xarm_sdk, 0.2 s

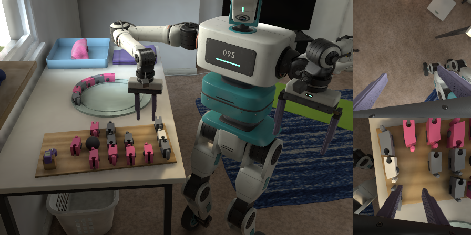R 319 -250 101, 0 0 -100, 58 -81 0, 50. L 319 353 276, 0 0 -100, 0 -100 0, 128. Base. Camera 1151 555 821, -67 -52 -53, -63 78 3
right.set_servo_cartesian([318.9, -249.9, 101.1, 179.8, 0.1, 35.7])
right.set_gripper_position(331)
left.set_servo_cartesian([318.8, 352.8, 276.4, -179.9, 0.0, 0.0])
left.set_gripper_position(850)
base.move(0.0, 0.0, 0.0)

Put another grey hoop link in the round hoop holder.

right.set_servo_cartesian([335.9, -197.3, 101.1, 180.4, -0.2, 42.2])
left.set_servo_cartesian([318.8, 352.8, 276.1, -180.0, 0.0, 0.0])
